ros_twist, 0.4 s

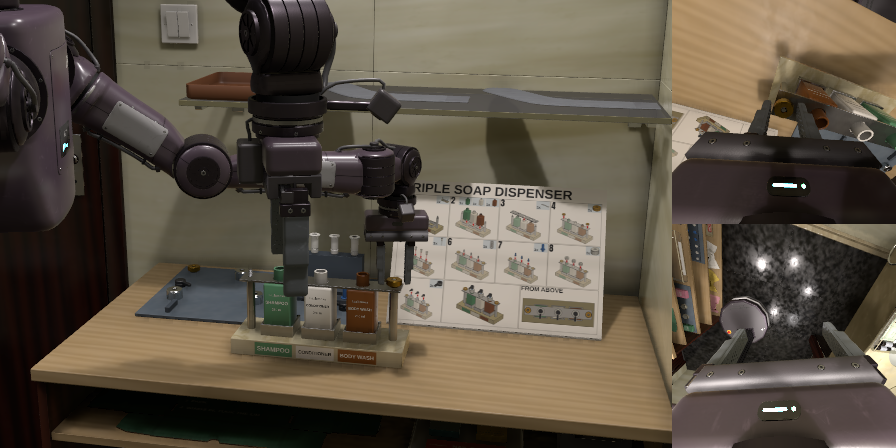R 390 -470 446, 0 0 -100, 0 -100 0, 110. L 658 285 157, -1 0 -100, -99 11 1, 36. Base. Camera 306 -1300 721, 15 95 -28, 99 -15 1

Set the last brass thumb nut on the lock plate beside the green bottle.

right_twist: {linear: {x: 0.000, y: 0.000, z: 0.000}, angular: {x: 0.00, y: 0.00, z: 0.00}}
right_gripper: {position: 0.110}
left_twist: {linear: {x: -0.054, y: 0.082, z: 0.046}, angular: {x: 0.07, y: -0.06, z: -0.05}}
left_gripper: {position: 0.036}
cmd_vel: {linear: {x: 0.000, y: 0.000}, angular: {z: 0.000}}
